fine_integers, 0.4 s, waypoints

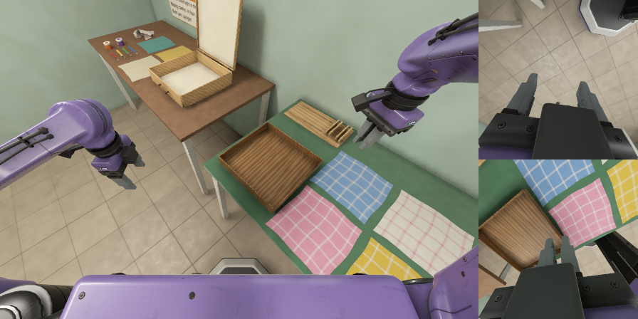R 425 -322 333, 0 -1 -100, -94 -33 0, 13. L 384 310 232, -1 0 -100, -100 1 1, 66. Base. Head 0 55. Camera 123 1 682, 57 0 -82, 0 -100 0
42523,-32219,33333,25589,-18162,88,1343,38383,30959,23235,22031,-22357,-72,6642,0,0,0,2,9599

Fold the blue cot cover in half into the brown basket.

42485,-32282,33325,25593,-18163,91,1343,38377,30843,23237,22042,-22366,-68,6642,3113,-378,-2520,6,9598
